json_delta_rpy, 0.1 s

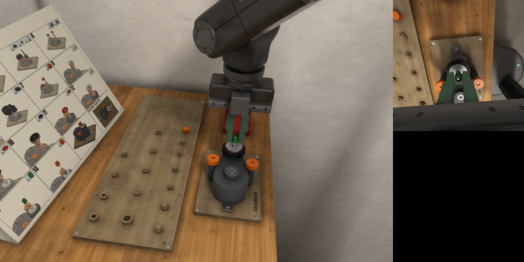R 504 3 94, 0 0 -100, -67 -74 0, 12. Camera 128 360 498, 65 -45 -61, -56 -83 2

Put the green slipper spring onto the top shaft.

{"arm": {"position": {"x": 0.0, "y": 0.2, "z": -3.5}, "grip": 0.06}}
